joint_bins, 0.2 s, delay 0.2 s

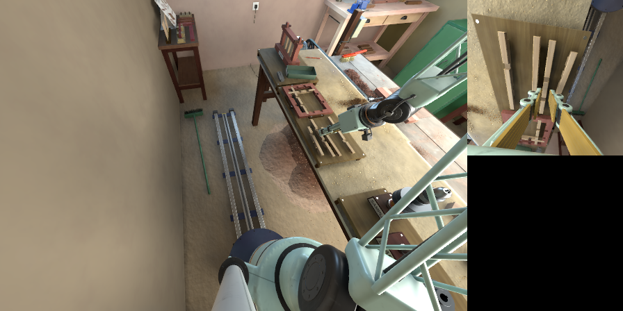R joints 15 34 134 114 19 24, 684 -65 57, 39 21 -90, -49 87 0, 22. Torso joints 162. Base. Camera 44 231 688, 49 16 -86, 31 -95 0

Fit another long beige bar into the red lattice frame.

128 131 128 136 130 119 32 128 128 128 128
